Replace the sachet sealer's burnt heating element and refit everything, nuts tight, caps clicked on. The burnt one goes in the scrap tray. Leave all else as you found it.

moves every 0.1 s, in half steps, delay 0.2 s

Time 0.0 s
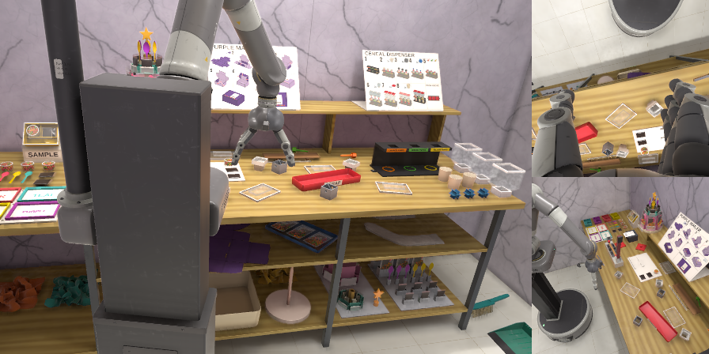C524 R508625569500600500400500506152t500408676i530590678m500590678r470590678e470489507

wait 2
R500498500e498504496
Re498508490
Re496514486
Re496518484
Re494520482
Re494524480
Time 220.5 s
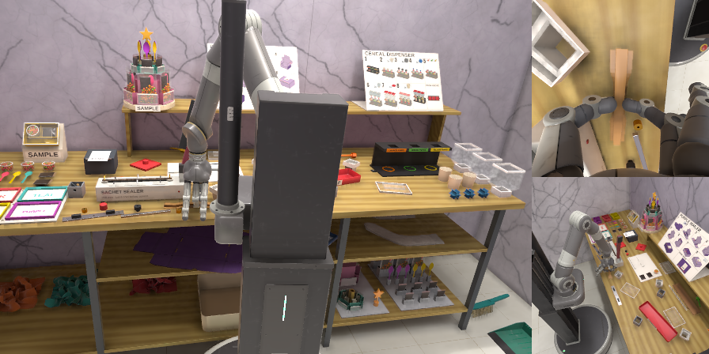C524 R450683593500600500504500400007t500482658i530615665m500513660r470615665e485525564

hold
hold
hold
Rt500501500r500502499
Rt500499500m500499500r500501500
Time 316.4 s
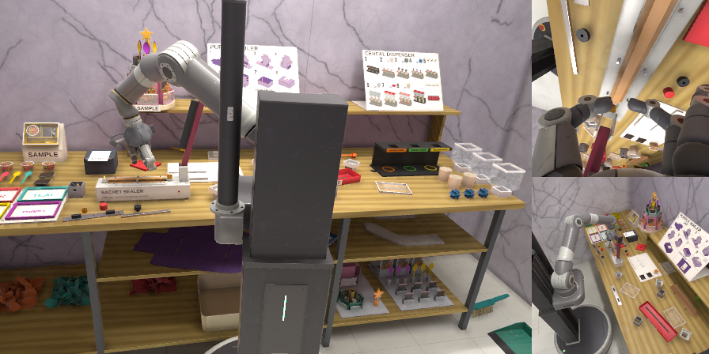C524 R402658611528596500447515583023t500476658i530623659m500522661r470624657e445551546

R451502489479428508500
R453500487479428508500
R454500479479428508500
R456502475481426508500
R459500471483426508500
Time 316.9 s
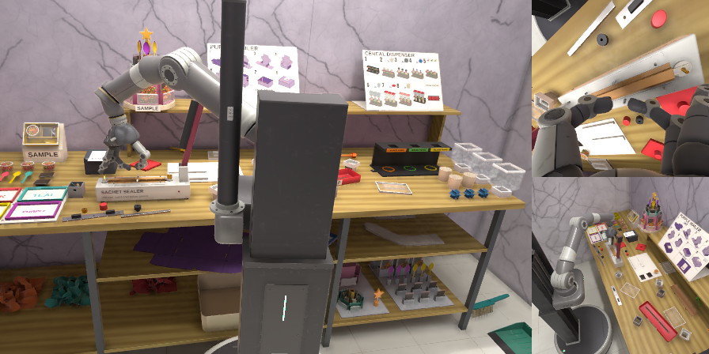C524 R386658607523597497404523516023t500476658i530623659m500522661r470624657e445556554

R461500466483426510500
R464502462483426510500
R466500460485426510500
R466500458485426510500
R467500456485426510500e494506495
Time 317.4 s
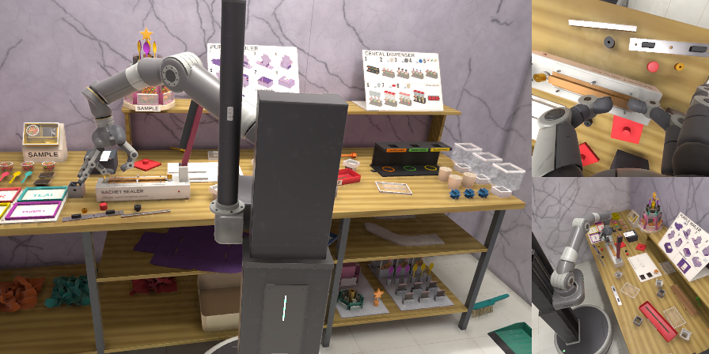C524 R376659598518598495414513451023t500476658i530623659m500522661r470624657e445558556

R466502458487426511500
R466500458487426511500
R466498460487426511500
R468500460489426511500
R468502458491426513500
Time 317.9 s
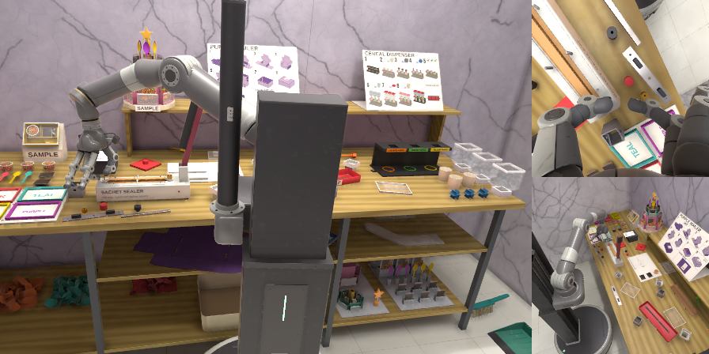C524 R365659585512599492476495403023t500476658i530623659m500522661r470624657e444560556

R466512458491426513500
R466528460491426513500
R473552467493442511500
R488576483495470506500
R497574494498490502500
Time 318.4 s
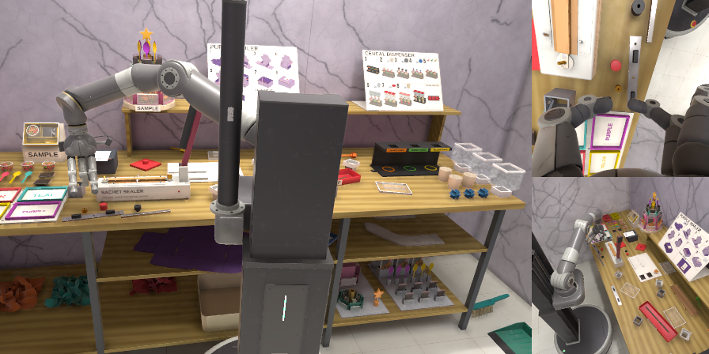C524 R356663574507599490546488412023t500476658i530623659m500522661r470624657e441566556

R498552500500498502500
R500526500
hold
hold
hold
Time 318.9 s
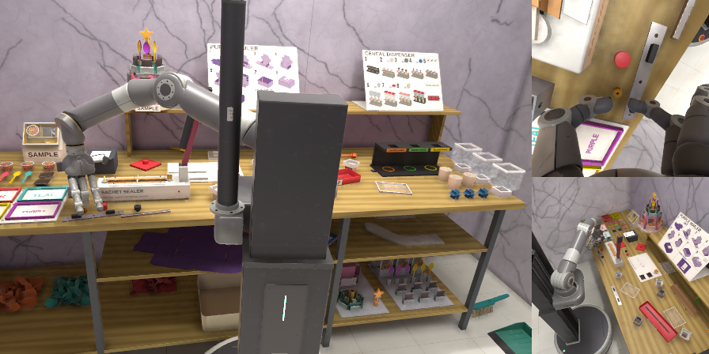C524 R355678572507599489554487417023t500476658i530623659m500522661r470624657e439572558

hold
hold
R500512500
R500524500
R500528500
R500524498
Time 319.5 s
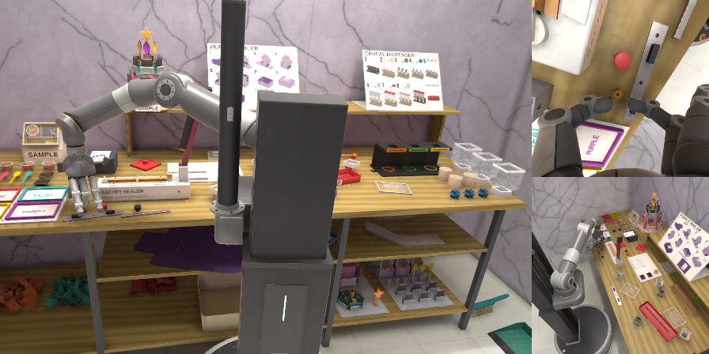C524 R355680573507599489554487417023t500476658i530623659m500522661r470624657e439574558

R502516500
hold
hold
R500498500
Rt500504500i500502498m500495499
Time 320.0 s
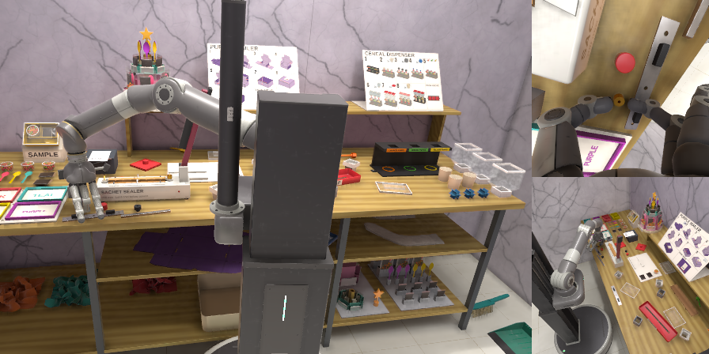C524 R355684573507599489554487417023t500476658i530623659m500522661r470624657e438576558

R498500498t500505500m500494499
hold
Rt500503500m500495500
Rt500503500m500495500
Rt500503500m500495500
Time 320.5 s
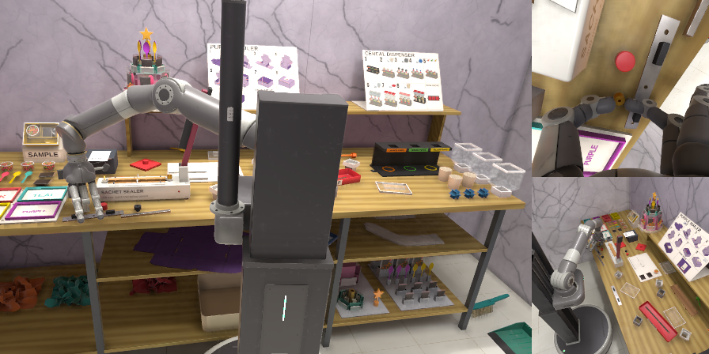C524 R354684572507599489554487417013t500480658i530622659m500516660r470624657e438576558

Rt500500499m500498499
R500500500t500502497i500499500m500495496r500496504
Rt500504496i500495504m500491494r500493506
Rt500505497i500493506r500493506
Rt500507497i500494504m500491496r500492506
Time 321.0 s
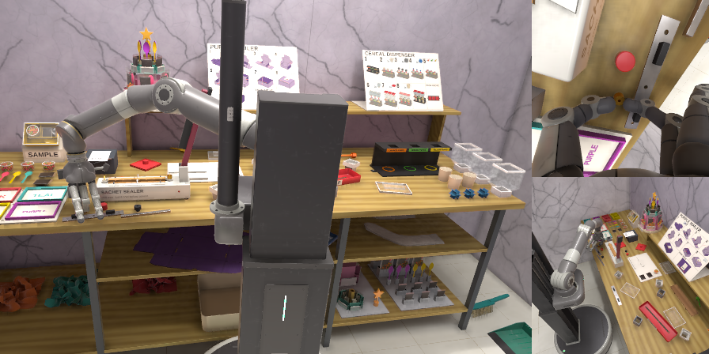C524 R354684572507599489554487416011t500480658i530617663m500514660r470621660e438576558

Ri500495503r500492506
Ri500496503r500492506
Ri500492505m500490495r500492505
Ri500493504r500492505
R502498500i500497502r500492504
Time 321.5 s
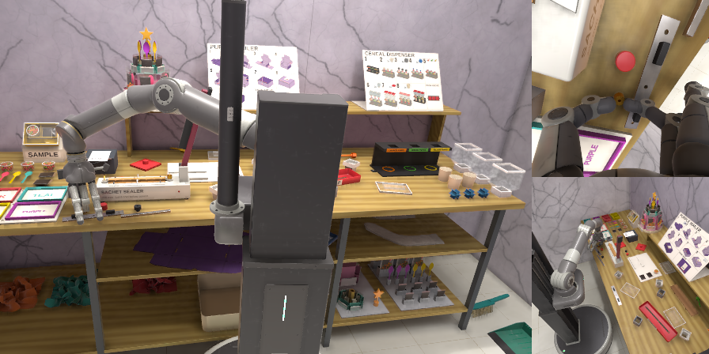C524 R354684572507599489554487416011t500481658i530610669m500515660r470610668e438576558

R502488500i500497501r500493504
R502474502r500494503
R503456512r500494503
R509442529500502500500i500496502
R516432556500504500500i500495502r500496501
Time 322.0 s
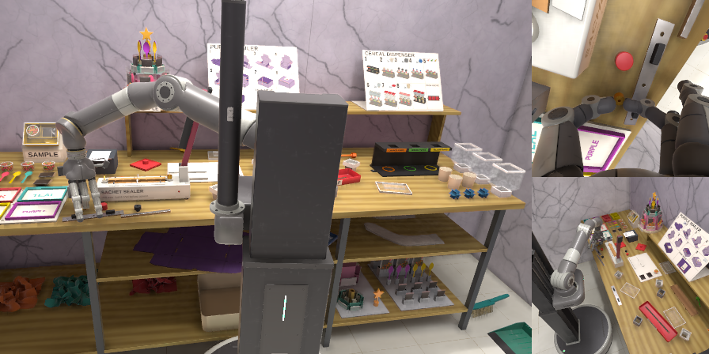C524 R355680573506599489554488417010t500481658i530601673m500514660r470599674e439574558

R524432577500504500500
R525432585500504500500i500496502
R525436583500504498500
R522454573500504500500
R518480558500504500500
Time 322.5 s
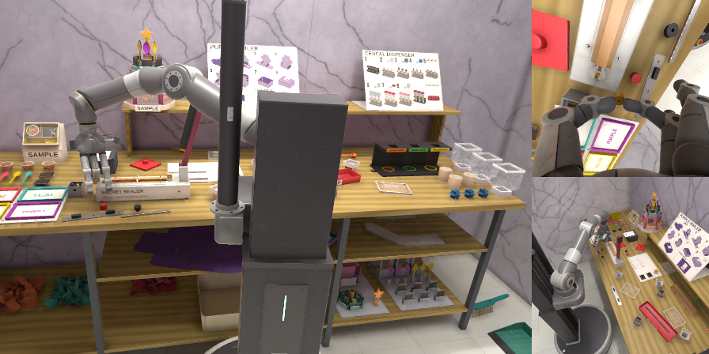C524 R360661591506599489551488415010t500481658i530596676m500514660r470594676e444567564

R511506531
R501520508
R498516498
R502506500
hold
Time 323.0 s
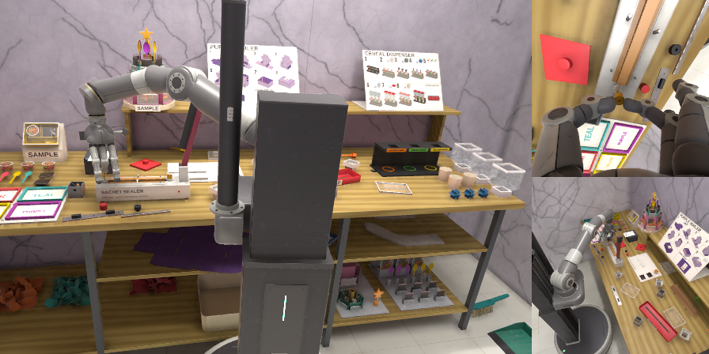C524 R363660602506599489549488414010t500481658i530595677m500514660r470594676e446569568

hold
hold
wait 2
R500500500498500500500
R498502498
R498504500
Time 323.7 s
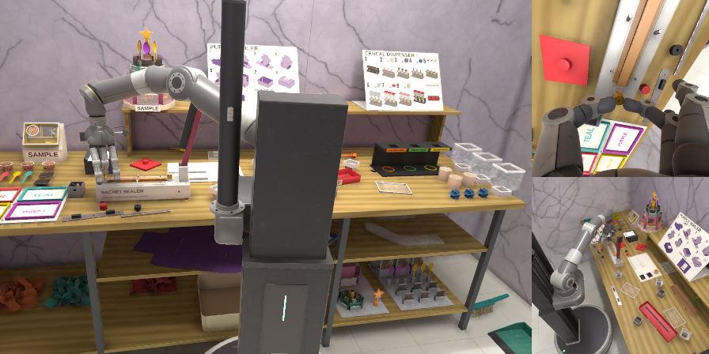C524 R363660602506599489549488414010t500481658i530595677m500514660r470594676e446569568

R500504500
R502508500
R500512500
R500514498
R500514498
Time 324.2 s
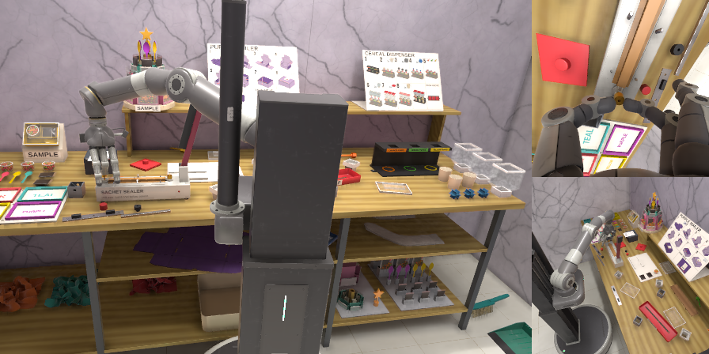C524 R363662602506599488549487414010t500481658i530595677m500514660r470594676e446570569

R500510500
R500506500
hold
hold
R500500500500540500500t500507496m500488493e500488496
